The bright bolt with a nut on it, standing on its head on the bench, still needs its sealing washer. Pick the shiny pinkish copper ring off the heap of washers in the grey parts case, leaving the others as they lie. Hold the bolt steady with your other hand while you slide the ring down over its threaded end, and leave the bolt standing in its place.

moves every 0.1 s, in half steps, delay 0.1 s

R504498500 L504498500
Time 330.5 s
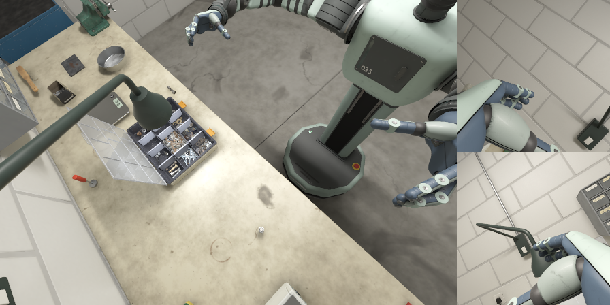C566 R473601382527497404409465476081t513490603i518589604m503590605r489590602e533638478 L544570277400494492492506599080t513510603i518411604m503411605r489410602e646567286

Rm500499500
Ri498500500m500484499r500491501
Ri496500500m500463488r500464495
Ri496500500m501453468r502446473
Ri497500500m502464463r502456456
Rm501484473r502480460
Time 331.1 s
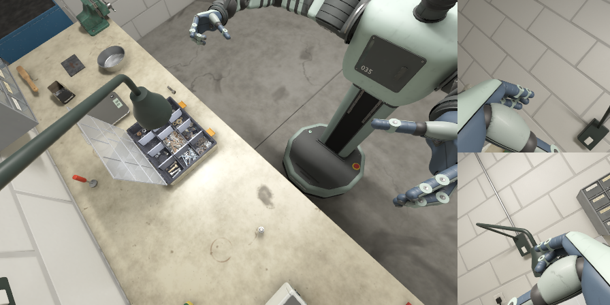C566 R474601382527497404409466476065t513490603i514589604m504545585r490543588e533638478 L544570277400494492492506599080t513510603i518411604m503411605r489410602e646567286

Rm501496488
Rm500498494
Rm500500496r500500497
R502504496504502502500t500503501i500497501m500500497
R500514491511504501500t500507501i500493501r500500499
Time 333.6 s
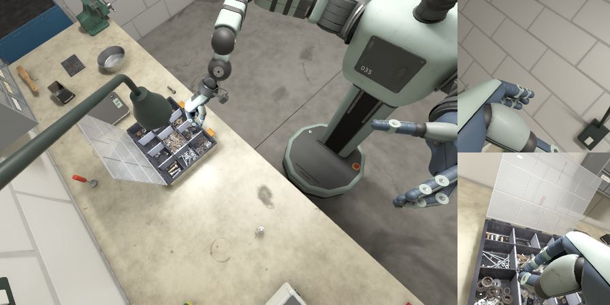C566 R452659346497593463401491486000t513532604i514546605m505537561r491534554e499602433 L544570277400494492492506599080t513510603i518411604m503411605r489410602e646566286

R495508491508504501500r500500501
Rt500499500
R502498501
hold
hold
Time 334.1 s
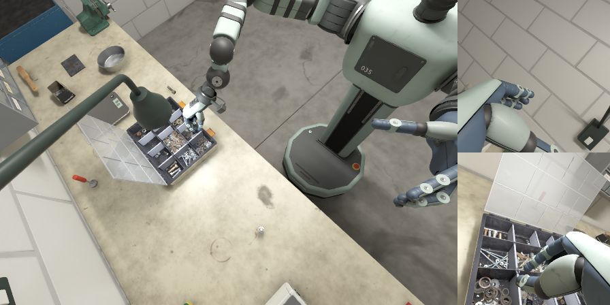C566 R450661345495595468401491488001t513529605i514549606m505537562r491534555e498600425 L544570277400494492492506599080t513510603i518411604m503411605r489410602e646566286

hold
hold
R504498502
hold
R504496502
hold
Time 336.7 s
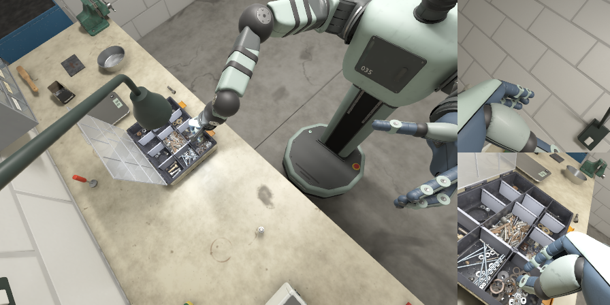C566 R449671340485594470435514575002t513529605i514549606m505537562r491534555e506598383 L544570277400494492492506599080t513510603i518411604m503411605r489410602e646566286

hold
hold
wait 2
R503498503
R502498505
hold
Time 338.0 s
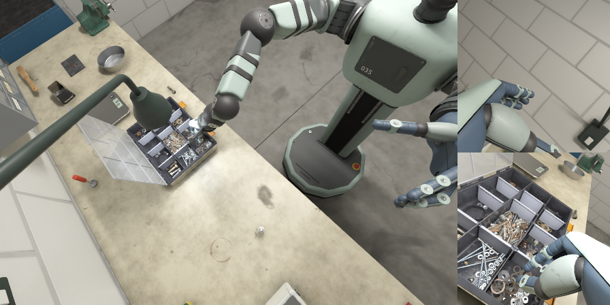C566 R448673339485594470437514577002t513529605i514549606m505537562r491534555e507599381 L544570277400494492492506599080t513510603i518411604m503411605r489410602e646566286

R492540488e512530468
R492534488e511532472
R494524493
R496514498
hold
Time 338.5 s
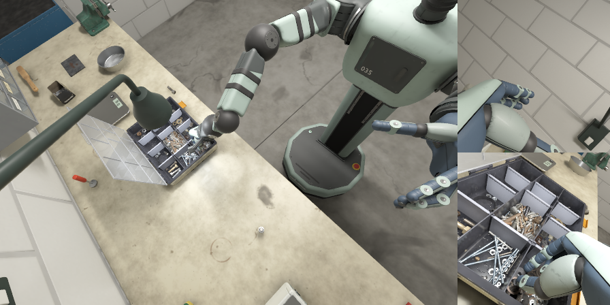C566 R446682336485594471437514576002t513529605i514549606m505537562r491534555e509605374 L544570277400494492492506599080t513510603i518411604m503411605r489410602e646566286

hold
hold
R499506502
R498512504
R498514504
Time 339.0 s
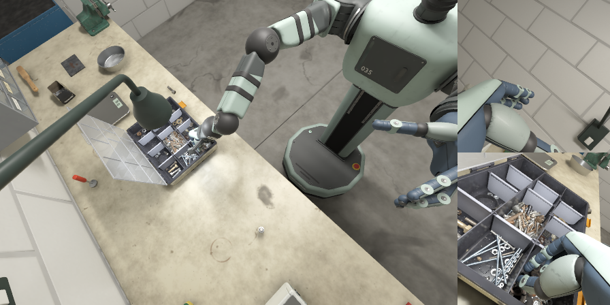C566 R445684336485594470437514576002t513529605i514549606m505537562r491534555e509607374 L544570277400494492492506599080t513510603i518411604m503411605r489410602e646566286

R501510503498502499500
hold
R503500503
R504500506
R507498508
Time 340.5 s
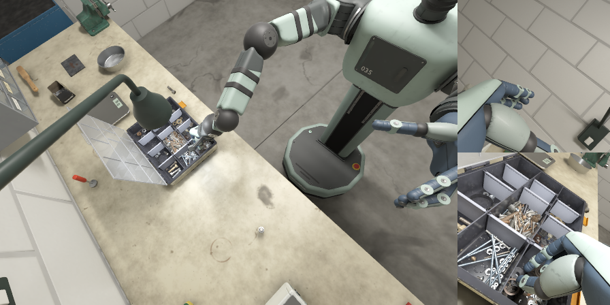C566 R446683338485594470438515577002t513529605i514549606m505537562r491534555e508605376 L544570277400494492492506599080t513510603i518411604m503411605r489410602e646567286

hold
R504498502
hold
hold
hold
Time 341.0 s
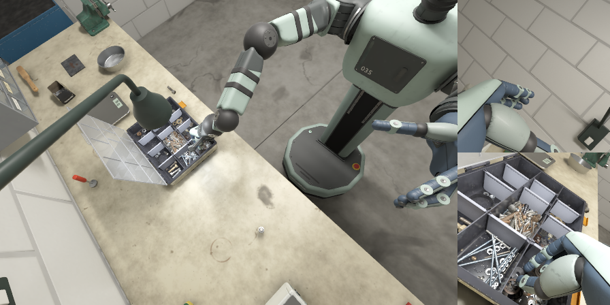C566 R446683337485594470438515577002t513529605i514549606m505537562r491534555e508605376 L544570277400494492492506599080t513510603i518411604m503411605r489410602e646567286

hold
R504490506499496502500
R505482509501492503500
R502480510500480504500
R503484508498470505500
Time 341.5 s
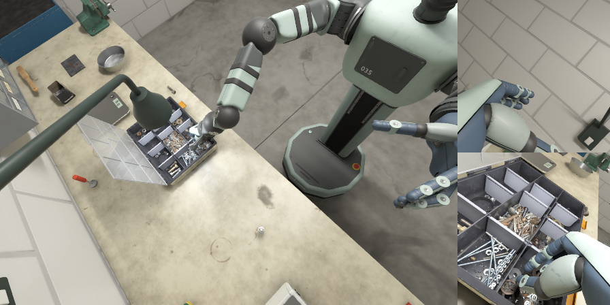C566 R446681338485594469434514574002t513529605i514549606m505537562r491534555e508603378 L544570277400494492492506599080t513510603i518411604m503411605r489410602e646567286

R503486508497466507500
R503486508497466507500
R502488505497466507500
R502488505497464507500
R505488504497464507500
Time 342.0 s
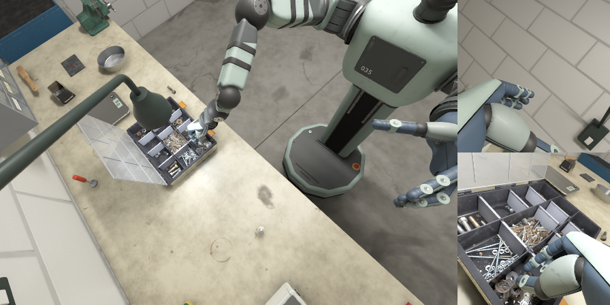C566 R447677339490592463414510550002t513529605i514549606m505537562r491534555e504595391 L544570277400494492492506599080t513510603i518411604m503411605r489410602e646567286

R506488505497466507500
R505488504497466507500
R505488504497466507500
R505488502499466508500
R508488501499466508500
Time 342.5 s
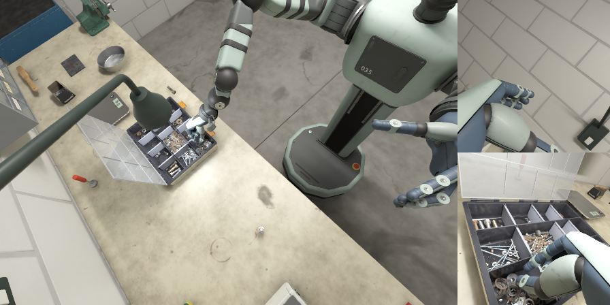C566 R448675340496591458402505520002t513529605i514549606m505537562r491534555e502591404 L544570277400494492492506599080t513510603i518411604m503411605r489410602e646567286

R508490501498468505500
R505490502498470505500
R504492502498478504500
R504494502499486502500
hold
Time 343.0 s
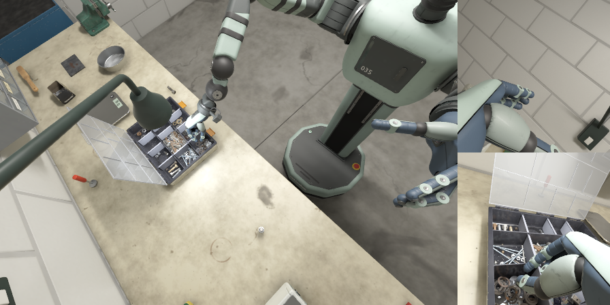C566 R449672340502590457400500494002t513529605i514549606m505537562r491534555e501590414 L544570277400494492492506599080t513510603i518411604m503411605r489410602e646567286

hold
hold
hold
R503506497498500504500
R505514494499500508500
R505526489500502513500e492520479
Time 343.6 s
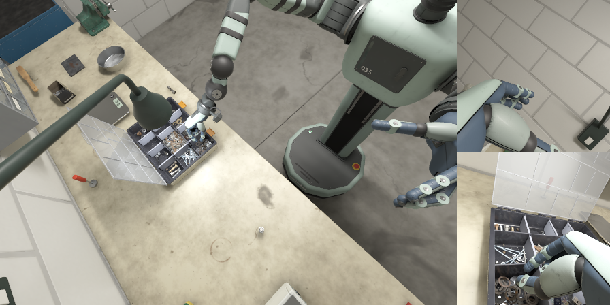C566 R449673340502590456400499493002t513529605i514549606m505537562r491534555e501591415 L544570277400494492492506599080t513510603i518411604m503411605r489410602e646567286

R504532486501502518500
R507534485500502520500
R507530485501502518500
R507522490499502513500
R504514495499502508500
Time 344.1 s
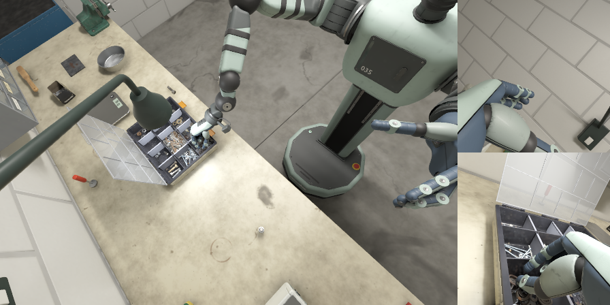C566 R450681336488589457401484494002t513529605i514549606m505537562r491534555e499596408 L544570277400494492492506599080t513510603i518411604m503411605r489410602e646566286

R503506499
hold
hold
hold
R502508501
R502518501
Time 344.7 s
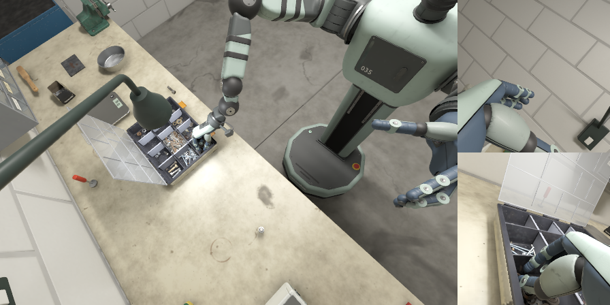C566 R450683335485589456402481495002t513529605i514549606m505537562r491534555e499597406 L544570277400494492492506599080t513510603i518411604m503411605r489410602e646566286

R502520501
R500514500t500503500i500498500
R499508502t500506500i500494500
R499502502
R497502501t499506500i501494499
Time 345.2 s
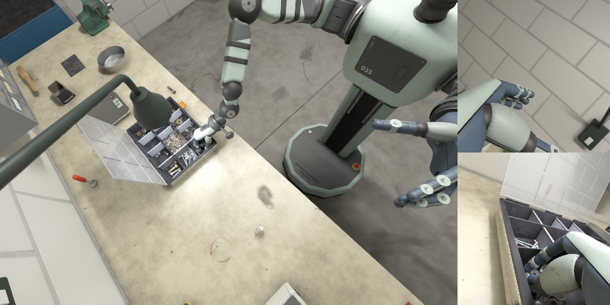C566 R450687335485589456402481495000t513532605i513547606m505537562r491534555e499600405 L544570277400494492492506599080t513510603i518411604m503411605r489410602e646566286

R496504500t499505498i501494498
Rt500510496i502489496m500500498r500500498
R500504500t501515494i503486494m500500497
R499500502r500500497
R501492503t500514494m500500497
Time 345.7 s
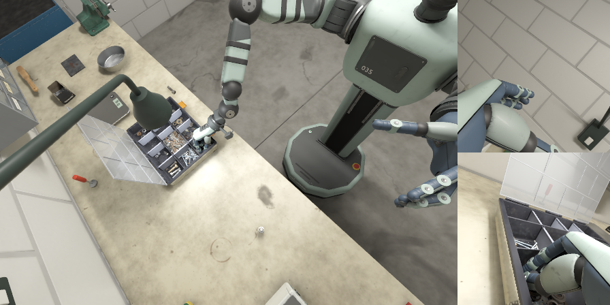C566 R449687335485589456402481495000t514532605i516545606m505537560r491534554e499600404 L544570277400494492492506599080t513510603i518411604m503411605r489410602e646567286

R500480509r500500498
R503466512t502510497i498492497m500500497r500500498
R505456518t503508497i498492496r500500498
R504450520t503509497i498490496m500500497r500500498
R502452519t503511496i500489495r500501498
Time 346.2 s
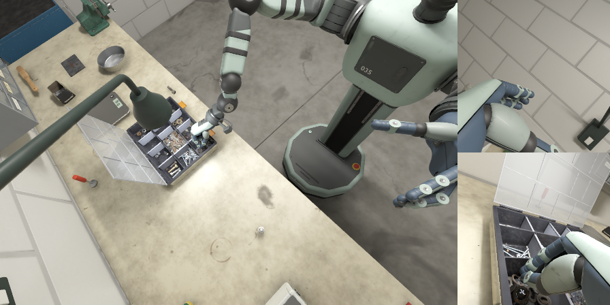C566 R449680338485589456402481495000t510536604i515541605m505537556r491534551e499596408 L544570277400494492492506599080t513510603i518411604m503411605r489410602e646566286

R502460514m500500498r500501498
R503476508t505511496m500501498r500501498
Rt505508498i501494498m500500498r500501498
Rt504502500i501500500m500501499
Rm500500501r500500501
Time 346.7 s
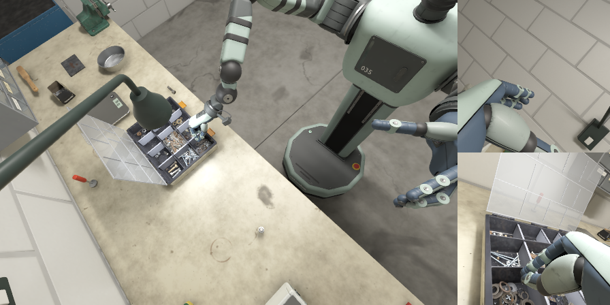C566 R449673340485589456402481495000t509535604i514542605m505537553r491535547e501591413 L544570277400494492492506599080t513510603i518411604m503411605r489410602e646566286

Ri501498499m500500503r500500502
Rt503503499
Rr500500502
R503498499m500500501
Rm500500501
Rt502502499
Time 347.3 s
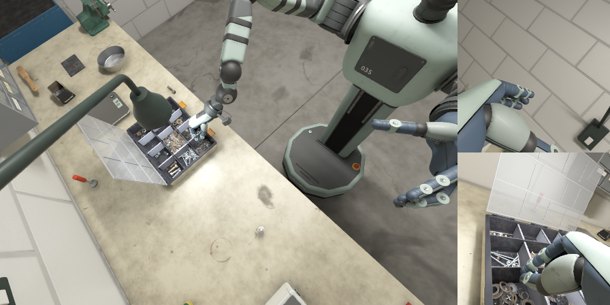C566 R449673340485589456402481495000t510535604i515542605m505537556r491535550e501591413 L544570277400494492492506599080t513510603i518411604m503411605r489410602e646566286

hold
hold
R502496501501504498500t502502499i500499500m500499501r500499501
R500496500503510493500t502498500i500504501m500499503r500499503
R498498499504518486500t502494500i500508501m500500505r500499504
R499500497506524483500t502493501i500509501m500500505r500499504
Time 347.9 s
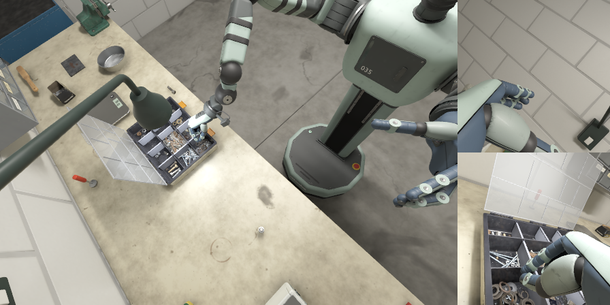C566 R449673340486590458401485500000t511533604i515544606m505536559r491534552e501590412 L544570277400494492492506599080t513510603i518411604m503411605r489410602e646566286

R497498497505528480500i499506500
R496498498505528480500i498503500m500500501
R498498499505528480500t500499500
R498498499505528480500t500501500i499498500
R497498501505528478500t500505500i500494500
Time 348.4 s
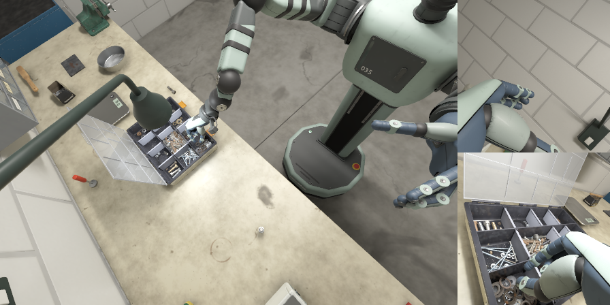C566 R448673339494593465403503524004t512527604i514551606m505537562r491533555e503590401 L544570277400494492492506599080t513510603i518411604m503411605r489410602e646566286

R496498498505526478500i500493499
R498498499506526481500t501505500i501493499
R498498499505522485500t501504500i501495499
R500498500503516488500t500504500
R500498500501510492500t500502500i500499500
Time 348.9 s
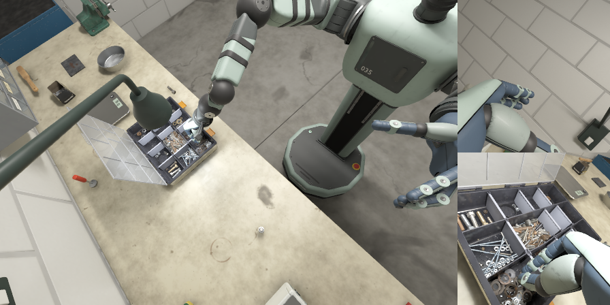C566 R447673339503595470413517546000t513533605i514544605m505537562r491533555e505593391 L544570277400494492492506599080t513510603i518411604m503411605r489410602e646566286

Rt501506498i501494498m500500499r500500499
Rt501507497i501492497m500500498r500501498
Rt501506498i501493498m500500497r500500497
Rt501504499i501495499m500500497
Rm500500497r500500498
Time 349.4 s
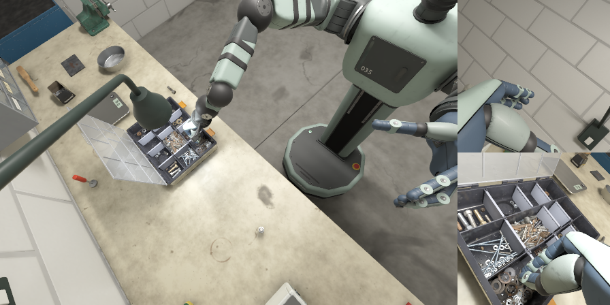C566 R447673339504595470415519548000t512534604i514543605m505537560r491534553e505594388 L544570277400494492492506599080t513510603i518411604m503411605r489410602e646566286

hold
Rt500505498i500497499r500501499
R501498503t500505499i500499500m500500501r500501500
Rr500500501
Rt501506498i501497499
Rm500500499r501500500
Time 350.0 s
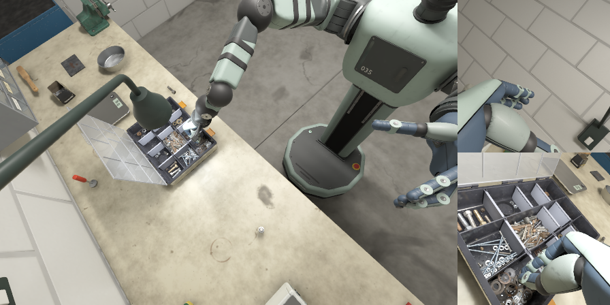C566 R447673339504595470415519548000t512534605i514543605m505537558r491535552e505594388 L544570277400494492492506599080t513510603i518411604m503411605r489410602e646566286

Rm500500499r500500499
R502502501t500504499i500497499
R503508497500502500500t500499500i500501500m500500502r500500501
R506518492t500495500i499506500m500500504r500500503
R507528485t500494500i499507500m500500504r500500504
R506534487
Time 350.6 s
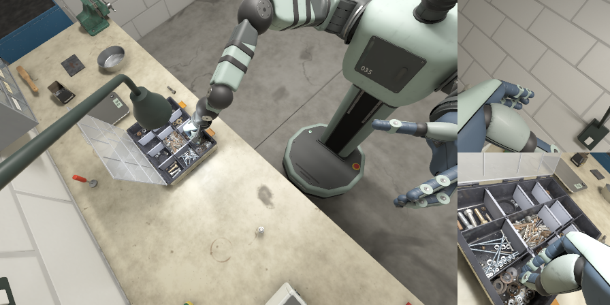C566 R447675338504595470415519549000t512533604i515545606m505536560r492534553e505595387 L544570277400494492492506599080t513510603i518411604m503411605r489410602e646566286

R503534493
R503530499
R504520502
R504510502t500501500i499499500
hold
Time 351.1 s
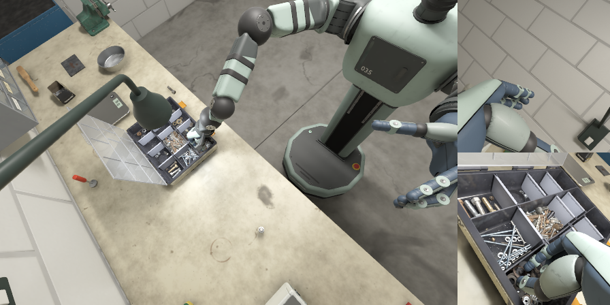C566 R448683336504595470415519549003t512528604i514550606m505537562r491534555e505600384 L544570277400494492492506599080t513510603i518411604m503411605r489410602e646566286

R501498503
hold
hold
R502510501
R502520501
R502522501
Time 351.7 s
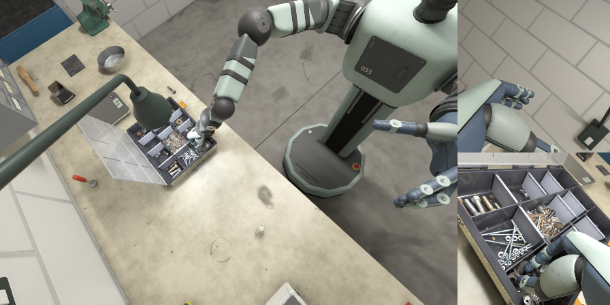C566 R448684336504595470415519549001t512529604i513550606m505537562r491534556e505601384 L544570277400494492492506599080t513510603i518411604m503411605r489410602e646566286

R502514501
R502508501
hold
Rt501500500
Rt500502500i500498500
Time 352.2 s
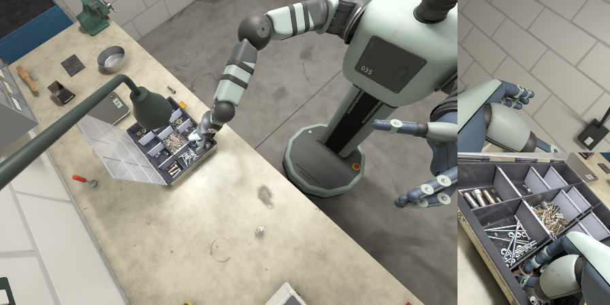C566 R448688336504595470415519549001t512529604i513549606m505537562r491534556e505603383 L544570277400494492492506599080t513510603i518411604m503411605r489410602e646566286

Rt501505500i501494500
R504504502
Rt501506500i501494499
Rt500505499i500496499
Rt500507497i501492497r500500499
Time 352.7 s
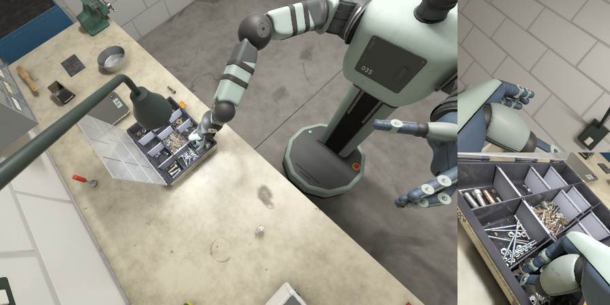C566 R448688336504595470415519549000t513530605i514546606m505537562r491534556e505603383 L544570277400494492492506599080t513510603i518411604m503411605r489410602e646566286

Rt501509496i502490496m500500498r500500498
Rm500500497
R504502500t500507498i501492497r500500498
R504498500m500500497r500500498
R506492501t500508498i501491497r500500498
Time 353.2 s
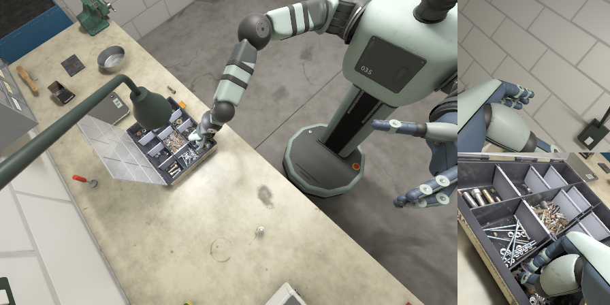C566 R447688336504595470415519549000t513534604i514543605m505537560r491534553e505603383 L544570277400494492492506599080t513510603i518411604m503411605r489410602e646566286

R505480502
R504468506t500506498i501492497m500500498r500500498
R500454509t501505498
R499446511t502507498i502492497m500500498r500500498
R499444513t502508497m500500498r500501498
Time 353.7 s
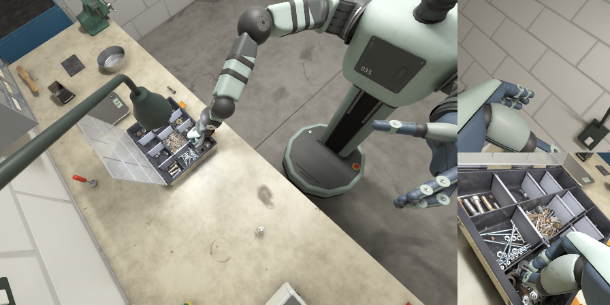C566 R448682336504595470415519549000t512535604i514541605m505537556r491534551e505599385 L544570277400494492492506599080t513510603i518411604m503411605r489410602e646566286

R499448513t502509497i502490496
R500468509t502511496i500489495m500501498r500501498
Rt503510497i500491496
Ri498491496
Rt504508497i498492496
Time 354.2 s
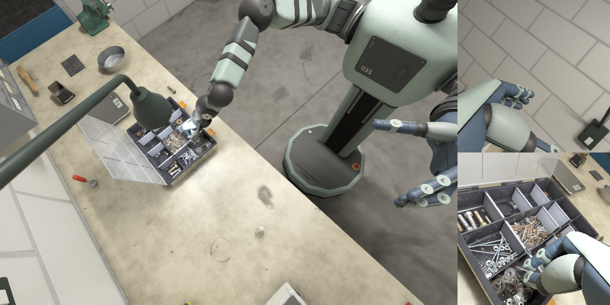C566 R447672338504595470415519549000t510538603i519537604m505538554r491536548e506593387 L544570277400494492492506599080t513510603i518411604m503411605r489410602e646566286

Rm500500499r500501499
Rt506507498
R504498502
hold
hold
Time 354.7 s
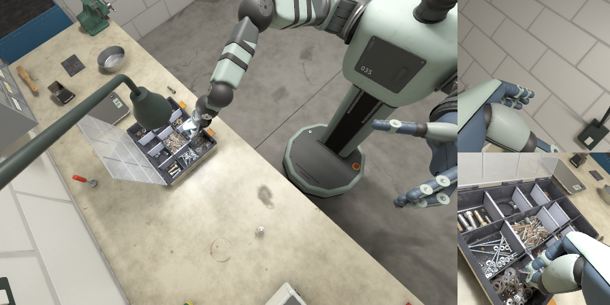C566 R447672338504595470415519549000t507539603i515536603m505538553r491536547e506593387 L544570277400494492492506599080t513510603i518411604m503411605r489410602e646566286

Ri501493497
Rt506508498 Li499500500m500506500r500501500
Ri501492496 Li498500500m500528495r500517501
Rt503508497 Li496500500m501547477r501544490
Li496500500m502543463r502553464
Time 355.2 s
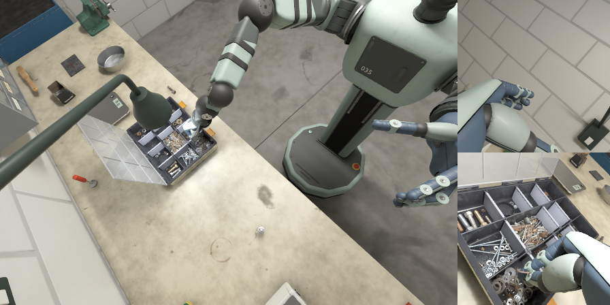C566 R447672338504595470415519549000t508540603i517535603m505538553r491537547e506593387 L544570277400494492492506599080t513510603i517411604m503420605r489414603e646566286

Lm503524466r502537456
hold
Lm500502493
Rt504508497 Lm500501495r500500495
R504498500t505508498 L502500501t500499501i500502501r500500496
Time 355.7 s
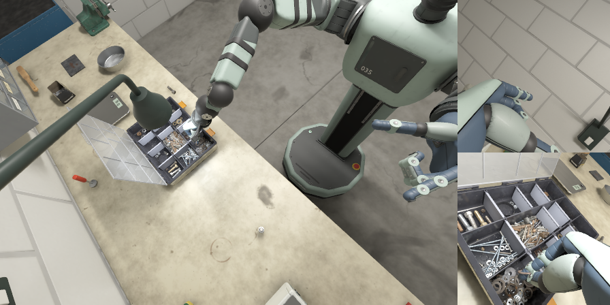C566 R447672338504595470415519549000t507540602i516534602m505538553r491537547e506593387 L544570277400494492492506599060t513511603i513412604m505463566r492467559e646566286

R515492491e501504494 L507508494495502498500t500495501i500505501m500500498
R527486479499496502500 L511520485490506493500t500492501i500508498
R544482465501484507500 L520538472482510487500t500490497i500510493
R559478452504472511500 L526552461474512484500t500490494i500510489
R567482445506466511500t504509497 L531556455471512482500t500493494i500509489
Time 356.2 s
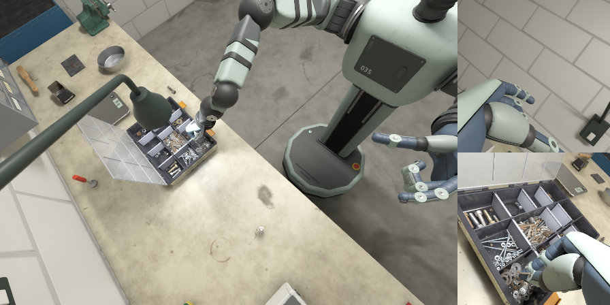C566 R452670334504595470412517545000t506540603i516534602m505538553r491537547e507591387 L545575274400500496496514599048t512504604i513422603m505463562r492467555e652573280

R567488445506464511500 L529556456471514482500i500509492
R566496447503464512500 L525556459470514480500i500509496
R564500450503466512500 L525554461469514481500t499505491i500503499
R564502450504466511500 L524554462469514481500t499500488i500503500
R563504449504466511500 L524554462469514481500t500495491i500502500
